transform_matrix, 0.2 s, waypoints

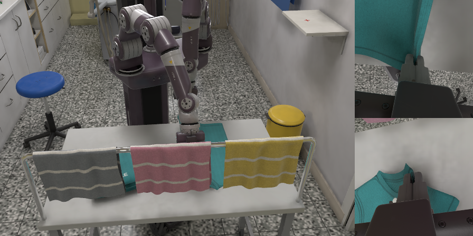R 587 -248 889, 40 -23 -89, -51 -86 -1, 5. L 295 -77 887, 4 -19 -98, -51 -85 15, 4. Base. Camera 1277 -783 1696, -68 47 -57, 57 82 -1
right matrix: 0.762 -0.507 0.404 0.587 -0.452 -0.862 -0.229 -0.248 0.464 -0.008 -0.886 0.889; gripper: 0.005
left matrix: 0.862 -0.505 0.043 0.295 -0.489 -0.850 -0.195 -0.077 0.135 0.146 -0.980 0.887; gripper: 0.004
base: 0.000 0.000 0.000

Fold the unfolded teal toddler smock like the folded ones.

right matrix: 0.762 -0.508 0.401 0.581 -0.453 -0.861 -0.230 -0.257 0.463 -0.006 -0.887 0.915; gripper: 0.006
left matrix: 0.867 -0.498 0.003 0.288 -0.482 -0.841 -0.244 -0.084 0.124 0.210 -0.970 0.912; gripper: 0.000
